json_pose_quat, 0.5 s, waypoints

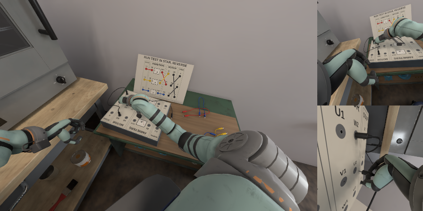R 615 -189 119, 64 -39 -67, 58 81 9, 2, tips 15 28 90, 15 48 93, 6 38 52. L 430 47 225, -20 -43 -88, -91 42 0, 11, tips 14 -22 90, 14 -57 92, 6 -36 62. Base. Head -36 41. Camera 142 -49 614, 50 -44 -75, -57 -81 9
{"right": {"position": [0.615, -0.189, 0.119], "rotation": [0.399, 0.299, 0.862, -0.086], "gripper": 0.002, "thumb": [0.015, 0.028, 0.090], "index": [0.015, 0.048, 0.093], "middle": [0.006, 0.038, 0.052]}, "left": {"position": [0.430, 0.047, 0.225], "rotation": [0.206, 0.520, -0.818, 0.130], "gripper": 0.011, "thumb": [0.014, -0.022, 0.090], "index": [0.014, -0.057, 0.092], "middle": [0.006, -0.036, 0.062]}, "base": [0.000, 0.000, 0.000], "head": [-0.620, 0.718]}

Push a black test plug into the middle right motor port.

{"right": {"position": [0.613, -0.189, 0.118], "rotation": [0.341, 0.290, 0.887, -0.111], "gripper": 0.000, "thumb": [0.015, 0.034, 0.088], "index": [0.016, 0.040, 0.088]}, "left": {"index": [0.014, -0.056, 0.091], "middle": [0.006, -0.037, 0.063]}, "head": [-0.619, 0.718]}
